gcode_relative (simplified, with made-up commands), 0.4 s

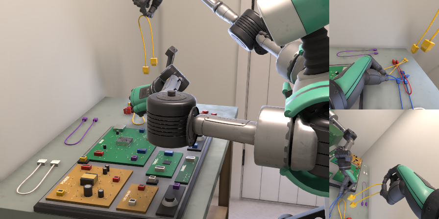R 615 -377 311, 24 42 -88, 18 87 46, 0, tips 18 41 107, 20 54 108, 6 45 63, -10 43 56, -22 42 50. L 577 -295 59, 4 -72 -69, -99 -10 4, 0, tips 14 -40 126, 17 -49 125, 6 -45 63, -10 -43 56, -22 -41 51. Base. Camera 177 1005 514, 25 -91 -32, -97 -26 0

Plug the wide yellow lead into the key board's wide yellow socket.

T2 G91 G1 X0.0 Y0.0 Z0.0 A0.0 B0.0 C0.0 S22.6
T2 M100 (thumb) -1.7 44.1 5.9
T2 M100 (index) -4.8 -41.9 7.5
T2 M100 (middle) 0.0 0.7 7.4
T2 M100 (ring) 0.4 1.6 8.6
T2 M100 (little) 0.2 1.3 6.0
